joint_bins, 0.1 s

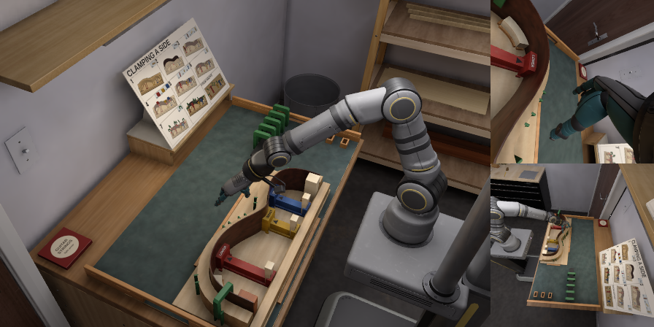R joints 11 20 35 110 -22 14 -16, 521 177 162, 22 -19 -96, 68 74 1, 54, tips 12 -6 104, 13 84 105, 5 37 63. Torso joints 591. Base. Camera 125 910 1105, 31 -65 -69, -90 -44 1

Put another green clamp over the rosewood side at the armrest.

135 129 124 128 130 127 127 170 128 128 128 128 128 128 128 128 128 128 128 128 128
